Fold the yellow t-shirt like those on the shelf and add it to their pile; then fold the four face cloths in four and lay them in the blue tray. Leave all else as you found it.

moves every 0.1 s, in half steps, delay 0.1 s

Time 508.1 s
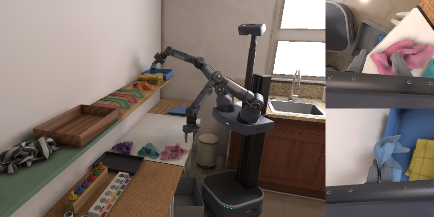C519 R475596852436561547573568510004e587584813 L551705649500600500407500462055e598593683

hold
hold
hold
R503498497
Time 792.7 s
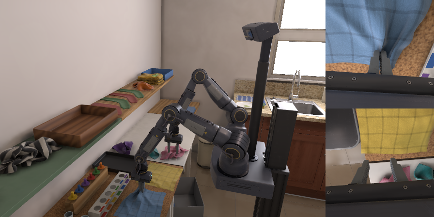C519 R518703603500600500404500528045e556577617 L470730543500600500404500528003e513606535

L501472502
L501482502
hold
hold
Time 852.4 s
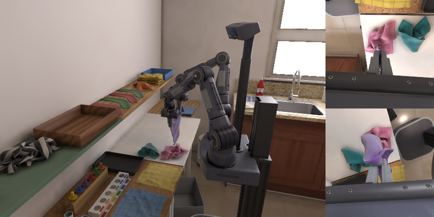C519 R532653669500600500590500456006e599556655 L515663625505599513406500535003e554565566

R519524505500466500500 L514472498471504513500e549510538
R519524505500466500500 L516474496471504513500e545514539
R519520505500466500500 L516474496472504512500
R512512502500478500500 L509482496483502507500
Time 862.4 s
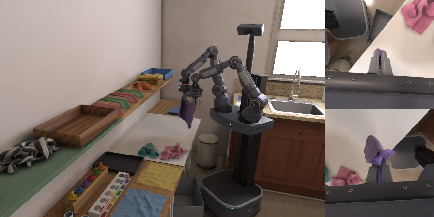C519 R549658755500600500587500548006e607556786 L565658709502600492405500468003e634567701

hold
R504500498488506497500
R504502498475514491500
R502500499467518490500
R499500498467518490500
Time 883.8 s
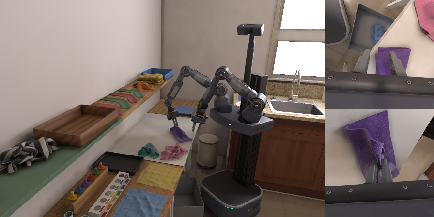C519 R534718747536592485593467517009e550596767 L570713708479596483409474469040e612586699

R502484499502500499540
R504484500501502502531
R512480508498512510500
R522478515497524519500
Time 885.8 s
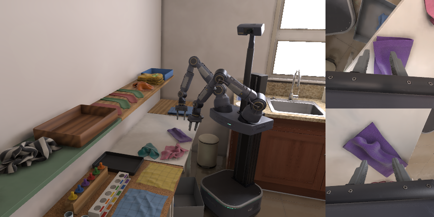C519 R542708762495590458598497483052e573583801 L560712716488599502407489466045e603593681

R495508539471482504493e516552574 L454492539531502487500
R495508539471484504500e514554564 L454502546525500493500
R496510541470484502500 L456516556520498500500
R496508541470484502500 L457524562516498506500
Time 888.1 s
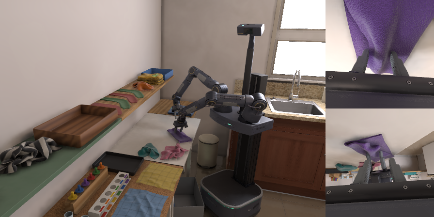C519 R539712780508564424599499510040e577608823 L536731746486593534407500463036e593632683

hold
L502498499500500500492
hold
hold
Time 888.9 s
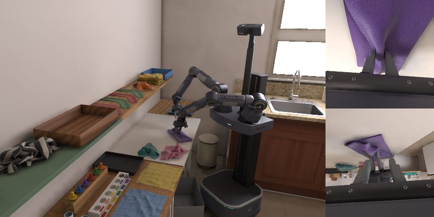C519 R539712780508564424599499510040e577608823 L535731746487593534407500463018e593632683

hold
L504498498501500502492
hold
L502498499500500500492
hold
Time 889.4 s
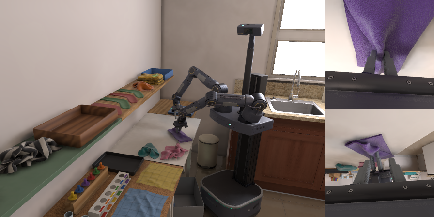C519 R539712780508564424599499510040e577608823 L535731746486593535407500463013e592632683

hold
hold
L502498499501500502493
L502498499500500500493
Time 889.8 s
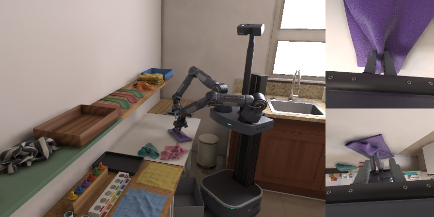C519 R539712780508564424599499510040e577608823 L535731746486593535407500463006e593632683

L504498498500500500500
hold
hold
L502498499
hold
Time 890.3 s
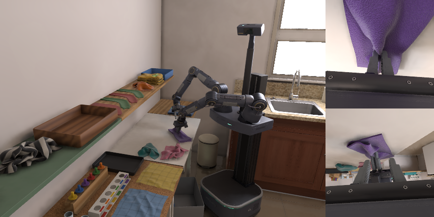C519 R539712780508564424599499510040e577608823 L536731746486593535407500463006e593632683

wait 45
L500482496
L498466490
L496456486
L499456487
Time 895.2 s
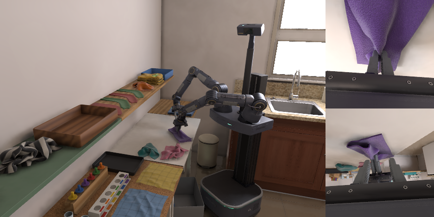C519 R539712780508564424599499510040e577608823 L535725744486593535407500463006e593628681

L499456487
L500460489
L499474492
L501488497
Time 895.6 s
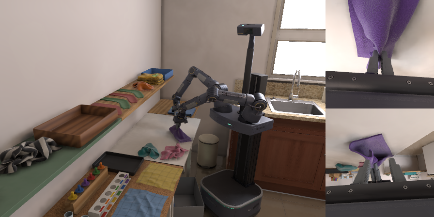C519 R539712780508564424599499510040e577608823 L534719742486593535407500463006e593622679

hold
hold
hold
hold
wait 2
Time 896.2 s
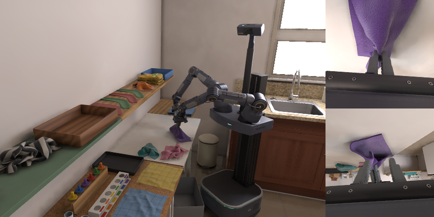C519 R539712780508564424599499510040e577608823 L534718742486593535407500463006e593622679

hold
R492504482491496499497 L501496497
R485510465484492498500 L501492497
R478516453480490498500 L498488496
R479514455482492499495 L500488496
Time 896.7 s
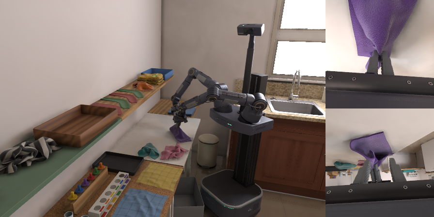C519 R537714775512558420599499514037e573615823 L534718742486593535407500463006e593622678

R479514455481490497500 L500488496
R481512460481490497500 L501490497
R488508472 L499492498
hold
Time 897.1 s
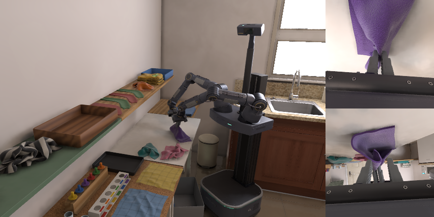C519 R532717767518547414598500521032e568626821 L533716741486593535407500463006e593621678

hold
hold
hold
hold
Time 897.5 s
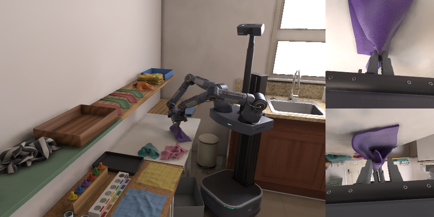C519 R532717766518547414598500520032e568626821 L533716741486593535407500463006e593621678

hold
hold
hold
hold
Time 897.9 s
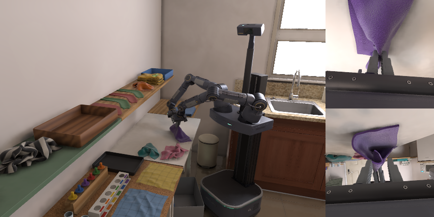C519 R532717766518547414598500520032e568626821 L533716741486593535407500463006e593621678

R501500497498500501503
R499504487498498501500
R499510477496496500504
R498514470496496500500
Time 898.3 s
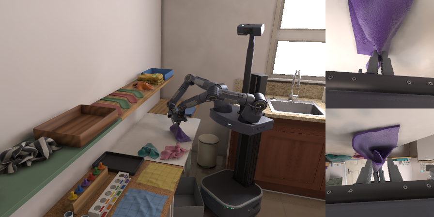C519 R531718765519546413598500521032e567628820 L533716741486593535407500463006e593621678

R499516468496496500500
R503512472
R507510475
R508506477500500500500
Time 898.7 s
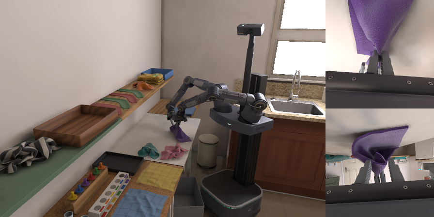C519 R531721759521544413597500523036e565631818 L533716741486593535407500463006e593621678

R508506477
R506506478
R507508480
R508508479
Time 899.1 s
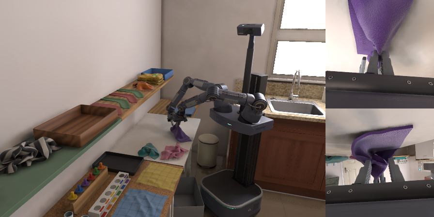C519 R532723754521544413597500523036e564633817 L533716741486593535407500463006e593621678

R508506479
R505502487
hold
R502498499
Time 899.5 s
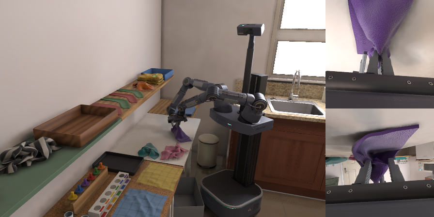C519 R533724751521544412597500523036e563633817 L533716741486593535407500463006e593621678

R502498499500500500492
hold
hold
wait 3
R502498499500500500490
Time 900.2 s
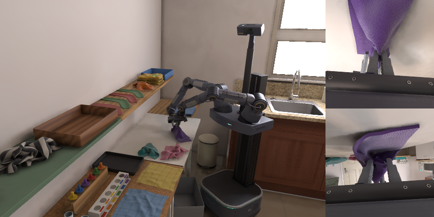C519 R533724751521544412597500523028e563633817 L533716741486593535407500463006e593621678

R502498499500500500490
hold
hold
R504498500500500500492
hold
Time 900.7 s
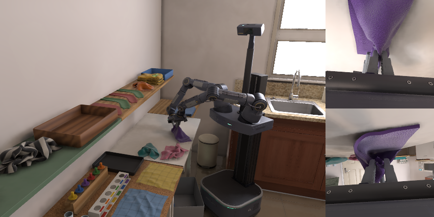C519 R533724751521543412597500523018e563634817 L533716741486593535407500463006e593621678

hold
R502498499
hold
hold
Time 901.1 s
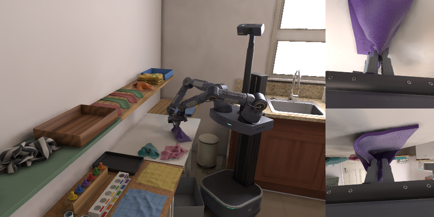C519 R533724752521543412597500523010e563633817 L533716741486593535407500463006e593621678

R502498499500500500495
R502498499500500500495
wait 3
R502498499501500502490
hold
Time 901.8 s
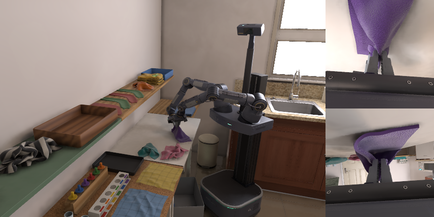C519 R533724751521544413597500523005e563633817 L533716741486593535407500463006e593621678

hold
hold
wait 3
L502498499500500500511
hold
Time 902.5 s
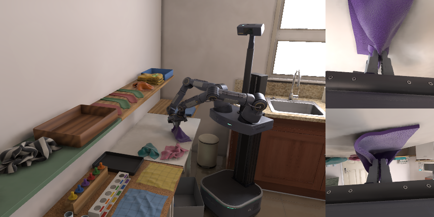C519 R533724751521544413597500523004e563633817 L533716741486593535407500463006e593621678

hold
hold
hold
hold
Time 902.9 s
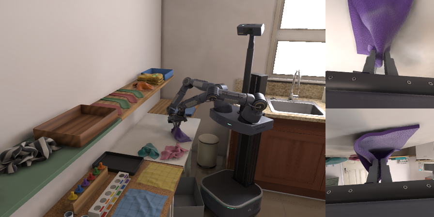C519 R533724751521544413597500523004e563633817 L533716741487593535407500463017e593621678

L503500501500500500518
hold
hold
hold
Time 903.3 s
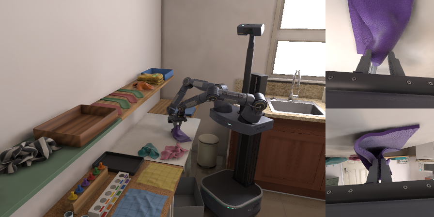C519 R533724751521544413597500523004e563633817 L533716742487593535407500463035e593621678

L506484493
L508458483
L517448464498500501503
L534466442495502498500
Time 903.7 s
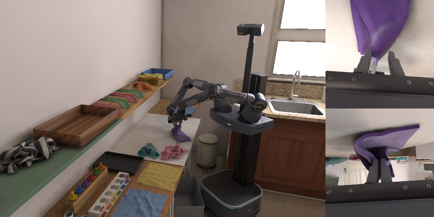C519 R533724751521544413597500524004e563633817 L535709737487593534407500463035e594615675

L547482426490504498506
L551488420490506496500
L552488419490506496504
L551488420489506494500
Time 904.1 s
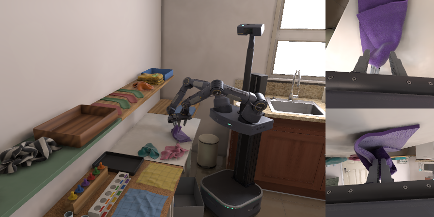C519 R533724751521544413597500523004e563633817 L545707721490596528406500466045e598604664

L541490437490504496500
L523494466
hold
hold
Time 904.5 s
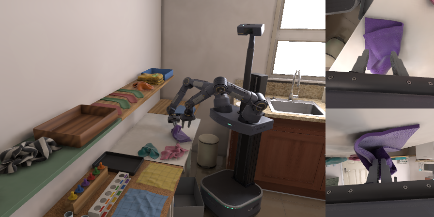C519 R533724752521544413597500523004e563633817 L549706715492597524405500468045e600600660

hold
hold
R503458497512502503500 L515484478512498503500
R502418495527504506500 L528470458524496509497
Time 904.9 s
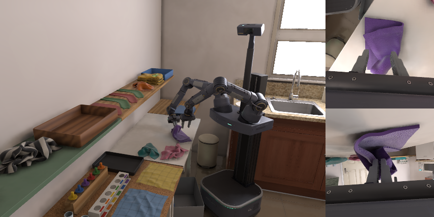C519 R533722752520546413597500523004e563630817 L549705714491596526405500467045e601599658

R503392492534504509500 L535460439529496512500
R505394491534504507500 L537462443529498512500
R507402491532508504500 L534464446529498512500
R510404487532512504500 L534462446531496511500
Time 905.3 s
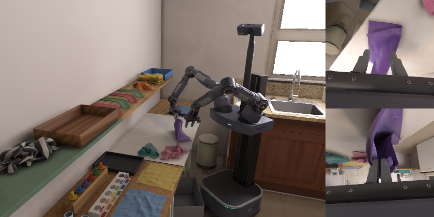C519 R533699749514568428598499518004e568599811 L557697701482586547406499465042e611597635

R513406486529516503500 L536460446531496511500
R514408487529516503500 L534462448529496512500
R514408487529516503500 L527464467531498511500
R514406487529516503500 L518466486531498513497
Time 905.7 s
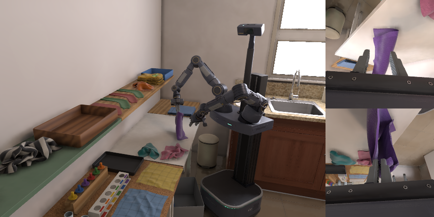C519 R536680747505582444600499507004e580575799 L562689692474573564407500463042e626603612

R514406487529516503500 L514468498531498513500
R515406489529516503500 L514466498531498513500
R515414489529516501500 L514466496531498513500
R514422492527518497500 L514464496532498514500
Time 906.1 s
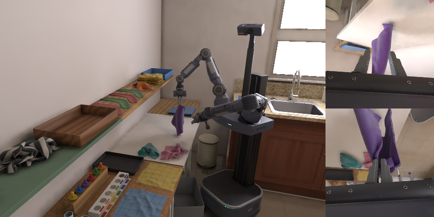C519 R538664745498591459600500497004e597560788 L564683692468557576408500461039e637618600

R512426493524518496500 L514464498532498514500
R511426495524520494500 L512466497531498513500
R513424495524520496500 L507478497521498508500
R513426495524520496500
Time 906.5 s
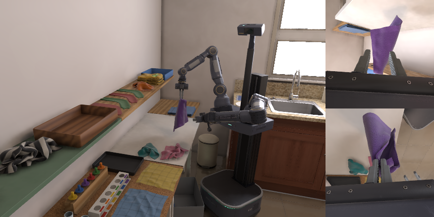C519 R540649743497597476599499484004e607556784 L566677691463538585409500460039e647634593

R513426495524518496500 L503498503
R511432495522518495500
R507454497514512498500
R504482500
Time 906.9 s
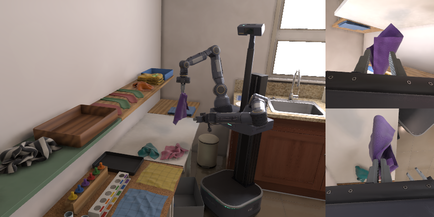C519 R542635742497600492596500472004e610555784 L567677691463537585409500460039e647635593

hold
hold
hold
hold
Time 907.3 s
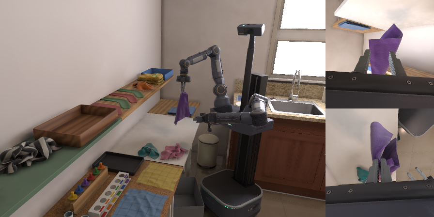C519 R542635742497600492596500472004e610555784 L567677691463538585409500460039e647635593

R503500501 L501498502
hold
hold
R503500501500502500500
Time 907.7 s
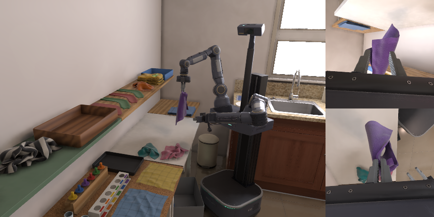C519 R542636742497600491596500472004e610555784 L567677691463538585409500460039e647634593

hold
hold
hold
hold
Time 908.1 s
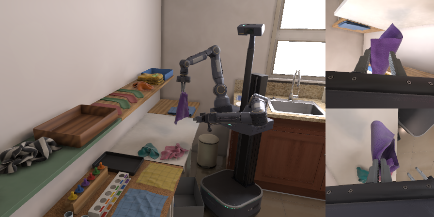C519 R542636742497600492596500472004e610555784 L567677691463538585409500460039e647634593

hold
hold
hold
hold
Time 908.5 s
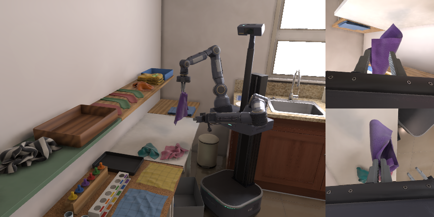C519 R542636742497600492596500472004e610555784 L567677691463538585409500460039e647634593

hold
hold
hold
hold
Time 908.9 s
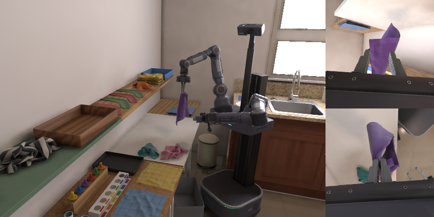C519 R542636742497600492596500472004e610555784 L567677691463538585409500460039e647634593

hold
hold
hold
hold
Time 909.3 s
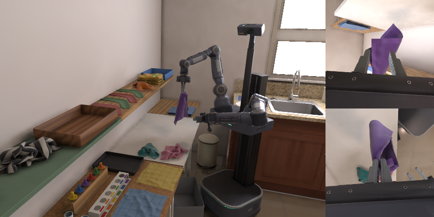C519 R542636742497600492596500472004e610555784 L567677691463538585409500460039e647634593

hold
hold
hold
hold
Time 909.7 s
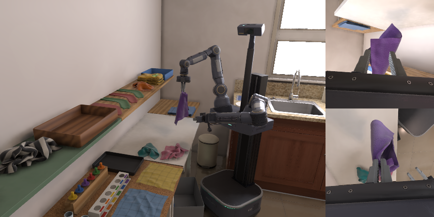C519 R542636742497600492596500472004e610555784 L567677691463538585409500460039e647634593

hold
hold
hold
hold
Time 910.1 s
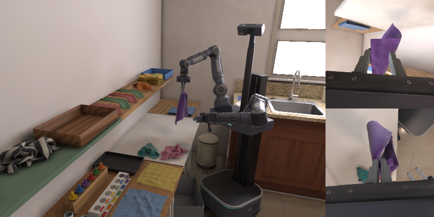C519 R542636742497600492596500472004e610555784 L567677691463538585409500460039e647634593

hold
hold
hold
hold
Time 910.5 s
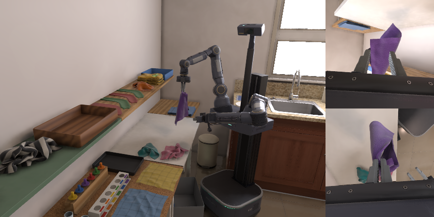C519 R542636742497600492596500472004e610555784 L567677691463538585409500460039e647634593

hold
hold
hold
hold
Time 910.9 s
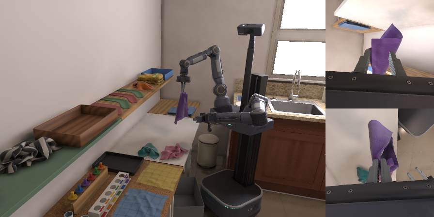C519 R542636742497600492596500472004e610555784 L567677691463538585409500460039e647634593

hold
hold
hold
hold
